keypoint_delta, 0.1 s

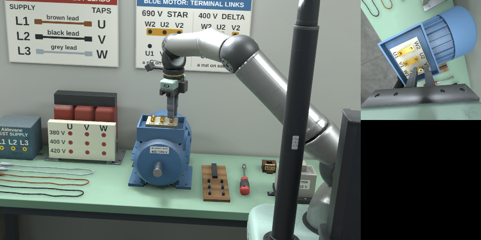R -7 556 1626, 0 100 0, 37 0 93, 17. Camera 800, 1 34 94, 100 -4 0

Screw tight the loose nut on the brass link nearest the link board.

R500499501518500498481500502
